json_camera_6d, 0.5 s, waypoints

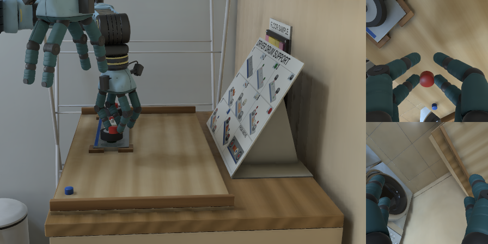R -184 -83 852, -2 96 29, 50 -24 83, 112, tips 19 -66 131, 19 66 131, -19 66 131, -19 -66 131. L -148 3 1248, 3 95 32, 82 16 -55, 17, tips 19 16 131, 19 -17 131, -19 -18 132, -19 18 131. Base. Camera 473, 1 -96 -29
{"right": {"position": [-0.184, -0.083, 0.852], "rotation": [-0.866, -0.157, 0.475, 0.500, -0.242, 0.831], "gripper": 0.112, "thumb": [0.019, -0.066, 0.131], "index": [0.019, 0.066, 0.131], "middle": [-0.019, 0.066, 0.131], "ring": [-0.019, -0.066, 0.131]}, "left": {"position": [-0.148, 0.003, 1.248], "rotation": [0.570, -0.281, 0.772, 0.821, 0.165, -0.546], "gripper": 0.017, "thumb": [0.019, 0.016, 0.131], "index": [0.019, -0.017, 0.131], "middle": [-0.019, -0.018, 0.132], "ring": [-0.019, 0.018, 0.131]}, "base": [0.000, 0.000, 0.000]}

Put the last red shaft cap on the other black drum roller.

{"right": {"position": [-0.184, -0.083, 0.853], "rotation": [-0.866, -0.153, 0.476, 0.499, -0.237, 0.833], "gripper": 0.112, "thumb": [0.019, -0.066, 0.131], "index": [0.019, 0.066, 0.131], "middle": [-0.019, 0.066, 0.131], "ring": [-0.019, -0.066, 0.131]}, "left": {"position": [-0.171, -0.033, 1.369], "rotation": [0.572, -0.278, 0.772, 0.820, 0.180, -0.543], "gripper": 0.017, "thumb": [0.019, 0.016, 0.131], "index": [0.019, -0.017, 0.131], "middle": [-0.019, -0.011, 0.129], "ring": [-0.019, 0.011, 0.129]}, "base": [0.000, 0.000, 0.000]}
